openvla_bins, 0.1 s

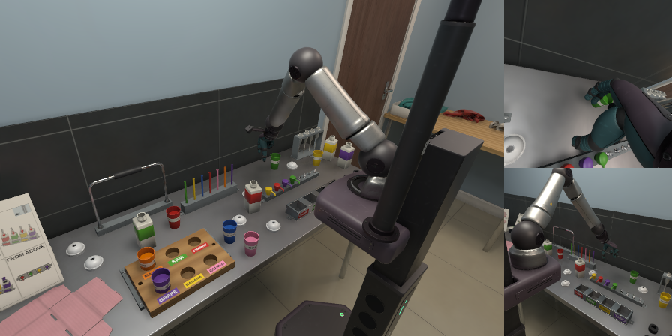R 51 -63 1378, -5 86 51, -15 -52 84, 69, tips 15 5 124, 23 89 126, 6 88 125, -10 40 66, -21 39 60. Base. Camera 828, 5 -85 -52

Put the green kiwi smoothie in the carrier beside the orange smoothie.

137 120 144 128 135 132 183 128 128 128 128 128 128 128 128 128 128 128 128 128 128 128 128 128 128
